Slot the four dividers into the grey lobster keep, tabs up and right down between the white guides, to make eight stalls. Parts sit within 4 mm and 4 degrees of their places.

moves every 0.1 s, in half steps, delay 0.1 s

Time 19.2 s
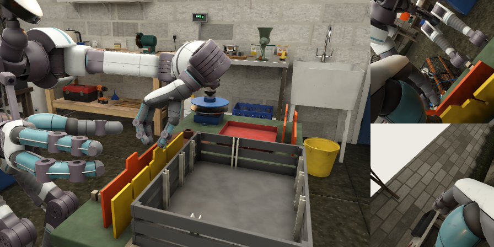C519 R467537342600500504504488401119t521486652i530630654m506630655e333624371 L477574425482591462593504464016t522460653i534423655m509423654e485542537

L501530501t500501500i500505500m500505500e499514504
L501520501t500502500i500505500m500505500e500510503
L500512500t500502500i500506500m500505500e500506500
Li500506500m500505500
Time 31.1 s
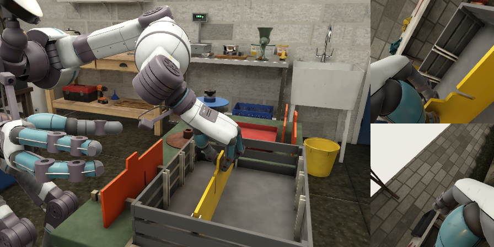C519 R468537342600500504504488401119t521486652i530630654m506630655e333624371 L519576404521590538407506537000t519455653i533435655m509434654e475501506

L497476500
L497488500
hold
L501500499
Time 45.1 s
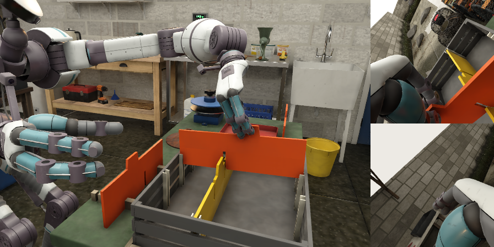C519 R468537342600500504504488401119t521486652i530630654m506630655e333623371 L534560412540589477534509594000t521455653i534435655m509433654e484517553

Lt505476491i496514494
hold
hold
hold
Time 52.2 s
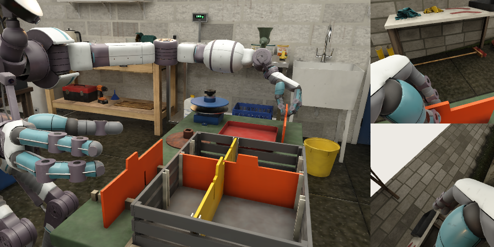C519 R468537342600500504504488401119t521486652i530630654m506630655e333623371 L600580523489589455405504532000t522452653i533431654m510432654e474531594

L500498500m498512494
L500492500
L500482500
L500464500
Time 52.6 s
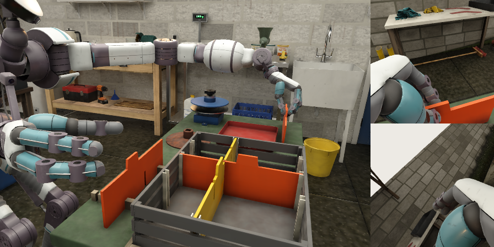C519 R468537342600500504504488401119t521486652i530630654m506630655e333623371 L600579523489589455405504532000t522452653i533431654m509432654e474530594

L500450500
L499430501e503466497
L497416500e501458496
L500404500e500458492
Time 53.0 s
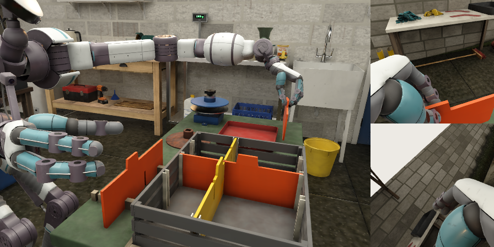C519 R468537342600500504504488401119t521486652i530630654m506630655e333624371 L600568523489588455405504532000t522452653i533431654m509432654e474526594

L500406500e501458487
L500416500
L499436501
L500464500
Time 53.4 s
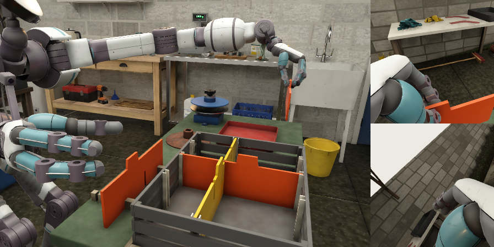C519 R467537342600500504504488401119t521486652i530630654m506630655e333623371 L600548523489588455405504532000t522452653i533431654m509432654e474517592

L500486500
hold
hold
L497482497
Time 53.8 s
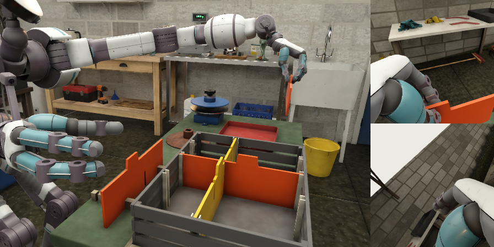C519 R468537342600500504504488401119t521486652i530630654m506630655e333623371 L600546523489588455405504532000t522452653i533431654m509432654e474516591

L494464492500498500500
L483454475500488500500
L469458455500478500500e475466537
L454474438500468500500e469460546
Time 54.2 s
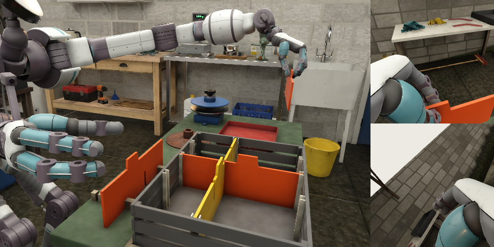C519 R468537342600500504504488401119t521486652i530630654m506630655e333623371 L598540520491588454404504526000t522452653i533431654m509432654e473513592

L447490425500464500500e472460537
L443500418499462499500e475456526
L444502417499460499500t502478492i498510497m499513494e485466510
L444502417500460500500e499484493
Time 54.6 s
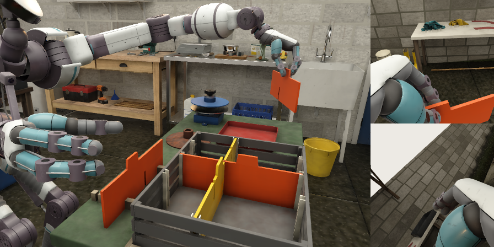C519 R468537342600500504504488401119t521486652i530630654m506630655e333624371 L586538502506588453400505497000t522452653i533431654m509432654e467503601

L446498416500460500500e511498477
L446500416499460499500e517496466
L447500417499460499500e518478450
L446498416499460501500e521470436
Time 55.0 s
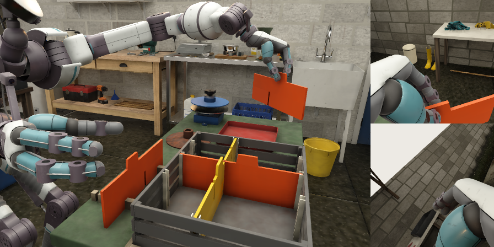C519 R468537342600500504504488401119t521486652i530630654m506630655e333624371 L576538486518587455404506472000t522452653i533431654m510432654e469503597

L446500416500460503500e523468422
L444502414501460501500e523464408
L444502414500460500500e522464398
L446500416500460500500e520466388
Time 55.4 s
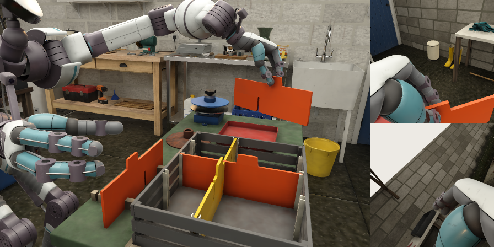C519 R468537342600500504504488401119t521486652i530630654m506630655e333624371 L565539469531587461416505446000t522452653i533431654m510432654e473496582

L446500416501460501500e517470380
L446502413501458501500e513476373
L446504413501458501500e509482363
L446502413501460501500e502484361
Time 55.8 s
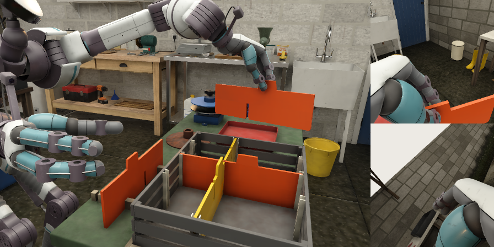C519 R468537342600500504504488401119t521486652i530630654m506630655e333624371 L552539449542586472438505422000t522452653i533431654m510432654e477489552

L447502414501460501500e495490363
L451504424501464501500e486486371
L460512435501470501500e486498391
L473520456501480501500e491506424
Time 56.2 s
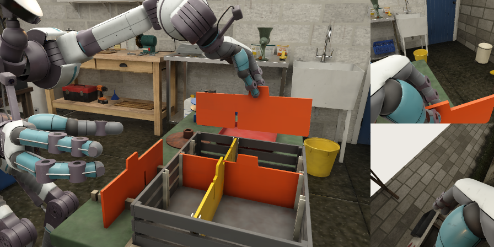C519 R468537342600500504504488401119t521486652i530630654m506630655e333624371 L543539435548586483458506409000t522452653i533431654m510432654e475487531

L484530476501488501500
L494524492
L497518497m498513493
hold
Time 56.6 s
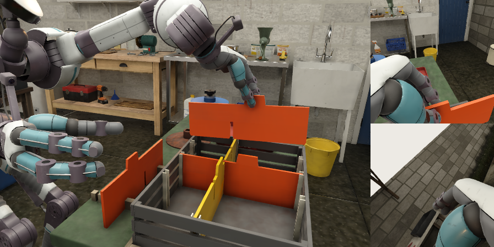C519 R468537342600500504504488401119t521486652i530630654m506630655e333624371 L540545431549586487465506406000t522452653i533431654m510432654e475489520

hold
L500498500
hold
L500500503
L501506507
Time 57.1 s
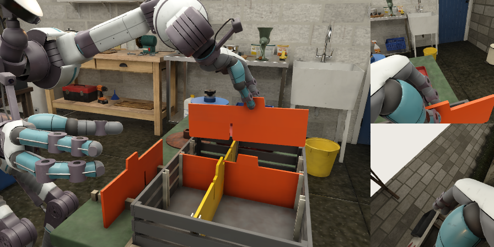C519 R468537342600500504504488401119t521486652i530630654m506630655e333624371 L540545431549586487465506407000t522452653i533431654m510432654e475490520

L503510511500500497500
L503512514
L503512514500500497500
L501508510
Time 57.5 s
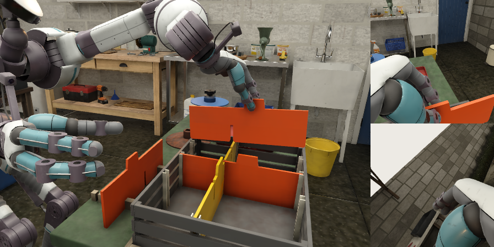C519 R468537342600500504504488401119t521486652i530630654m506630655e333624371 L541547433550586487465506407000t522452653i533431654m510432654e475491522

L500502506
hold
hold
L499502499499502499500
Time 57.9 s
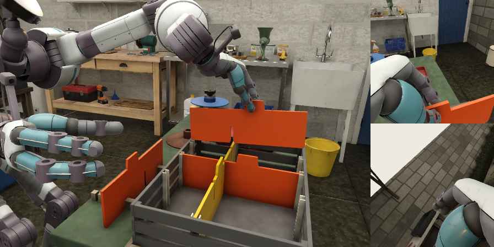C519 R468537342600500504504488401119t521486652i530630654m506630655e333624371 L541549434551585487465507407000t522452653i533431654m510432654e476491524

L499508499500502497500
L500514500
L500518500
L497522500
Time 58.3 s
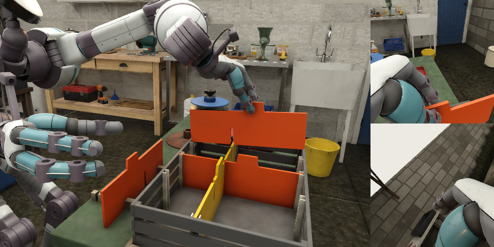C519 R468537342600500504504488401119t521486652i530630654m506630655e333624371 L541550434551585487464507407000t522452653i533431654m510432654e476492524

L497522500500500503500e503508497
L500524500501500507500e500504497
L504526499501500507500
L506530497503500506500
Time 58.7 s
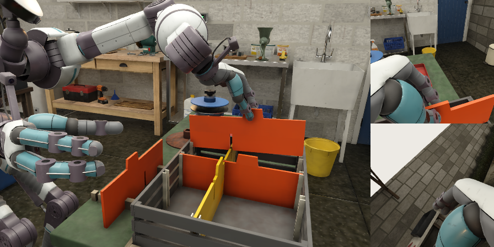C519 R468537342600500504504488401119t521486652i530630654m506630655e333624371 L541555434550586487464507407000t522452653i533431654m510432654e477494523

L506526497503500506500
L504514499501500504500
hold
L499498501
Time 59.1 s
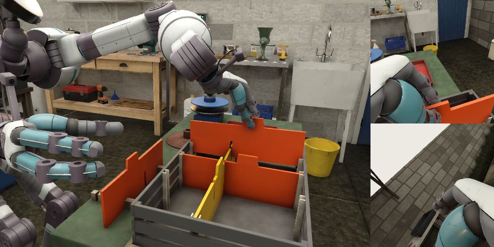C519 R468537342600500504504488401119t521486652i530630654m506630655e333624371 L542561433546588488464507407000t522452653i533431654m510432654e477497522

hold
L500502500
L500518500501500501500
L499536501500500503500
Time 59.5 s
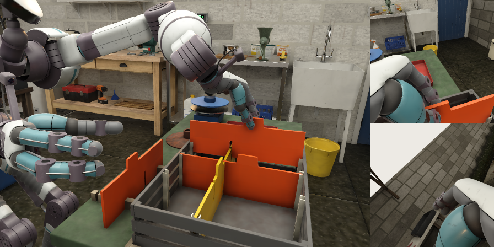C519 R468537342600500504504488401119t521486652i530630654m506630655e333624371 L542561433546588488464507407000t522452653i533431654m510432654e478498521

L500552503500500503500e506520497
L501556501t502478492m498514492
L499554499
L499552499501500501500
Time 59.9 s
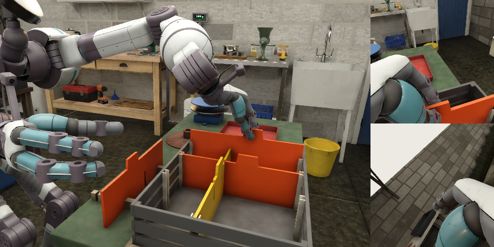C519 R468537342600500504504488401119t521486652i530630654m506630655e333624371 L542572433545589488464506407000t522452653i533431654m509432654e479503520

L500538500
L500526500
L500510500
hold
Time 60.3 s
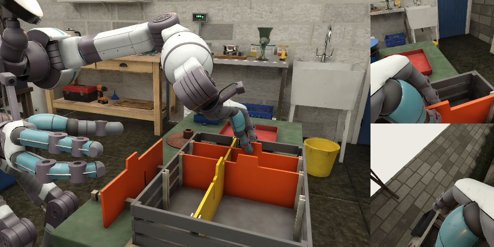C519 R468537342600500504504488401119t521486652i530630654m506630655e333624371 L542579433545589489464507407000t522452653i533431654m509433654e480506520

hold
hold
R497500494 Lt501489496i499505498m499507496
R494500489500502500500 L501502501t501500500i500501500m500501500
R491500480500504500500 L500500500t500501500i500499500m500499500
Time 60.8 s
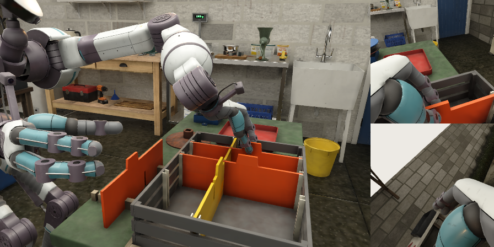C519 R467537341600500504504488401119t521486652i530630654m506630655e333624371 L542579433545589489464507407001t522453653i533431654m509432654e480507520

R490500476500504500500 L500496500i500499500
R486500472500504500500 L500476500t500500499i500499500m500499500e496482501
R481500468500506500500 L499452499500502500500i500499500m500499500e493468504
R478498465500506500500 L487422499500508500500t500504500i500495500m500495500e490452518
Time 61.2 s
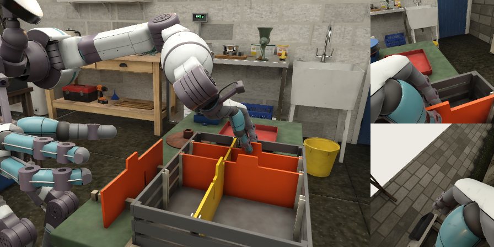C519 R465537336600500501501488401119t521486652i530630654m506630655e330623370 L543576433544589489463507407005t522455653i533429655m509431654e479503520

R481498465500506500500e486496492 L472412500503518500500t500509500i500492500m500491500e490446533
R484500470500506500500e489496494 L452434500504536499500t500511500i500489500m500489500e492448554
R487498476500506500500e493498499 L435468498506550497500m500491500e495458568
R491500483500504500500e496500499 L425494496504556496500i500496500e498472574
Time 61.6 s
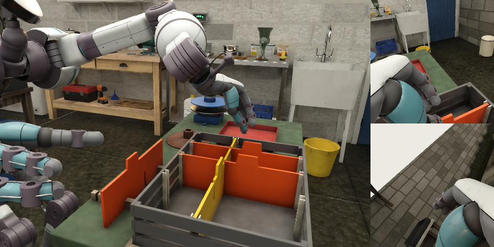C519 R461537329600500497497488401119t521486652i530630654m506630655e328622369 L537561433543589484451509413020t522463653i533422655m509422654e478495527

R496500487e499500499 L421500492503556497500e498478571
R499502493500502500500 L414502488500554497500e501492571
L408502485499554499500e509522571
L407502481496552501500e510530566
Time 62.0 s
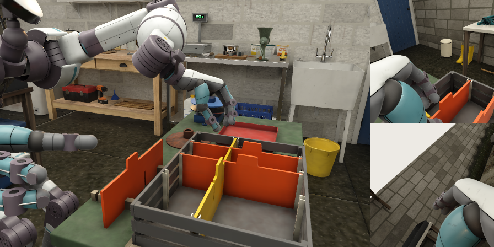C519 R460537326600500495496488401119t521486652i530630654m506630655e327622369 L520560431537588470421513440029t522466653i533418655m509417654e477490541

L406502478496550504500e505518555
L404500475494548506500e499506541
L401500473496548507500e499504538
L404500473500550508500e499504533
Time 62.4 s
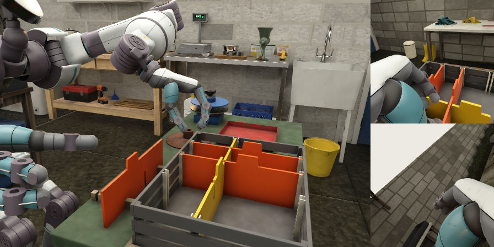C519 R460537326600500495495488401119t521486652i530630654m506630655e328622369 L496561425520587456403510476029t522466653i533418655m509417654e478494554

L406502472503550508500e499504524
L408504474504550507500e499504516
L411506474507550507500e499498510
L426518478507544504500
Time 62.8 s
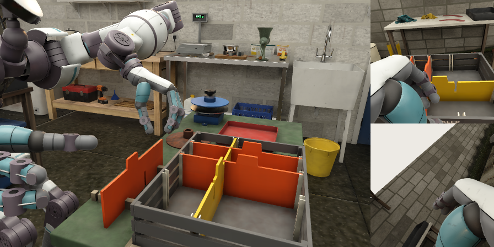C519 R460537326600500495495488401119t521486652i530630654m506630655e328622369 L475561420500589455401506512029t522466653i533418655m509417654e478493557

L443532483503534503500
L469540489500520503500
L489534494
L497520497
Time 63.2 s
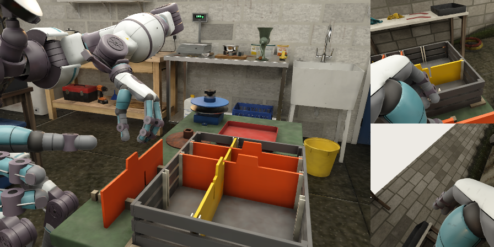C519 R460537326600500495495488401119t521486652i530630654m506630655e328622369 L464567417490591459405505532029t522466653i533418655m509417654e479498556

L499508499
hold
hold
R500500500 L500512497i500501500m500501500e500498494
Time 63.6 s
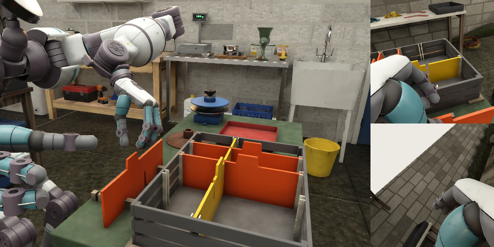C519 R460537326600500495495488401119t521486652i530630654m506630655e328622369 L464569417490590458405504532029t522466653i533418655m509417654e480499556

L499522493t500496500i500504500m500504500
L499534493i500505500m500505500
L500538494t499496500i500505500m500505500
L501538499t499497500i500505500m500505500
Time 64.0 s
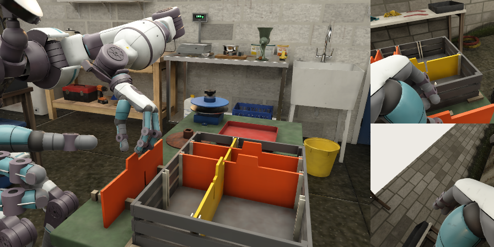C519 R460537326600500495495488401119t521486652i530630654m506630655e328622369 L464574415490590458405504532021t522463653i533422655m509421654e481502554

L500532500t500497500i500505500m500505500e506518494
L500522500t500496500i500505500m500505500e503506497
L500512500t500496500i500505500m500505500e501504499
Lt500496500i500506500m500505500
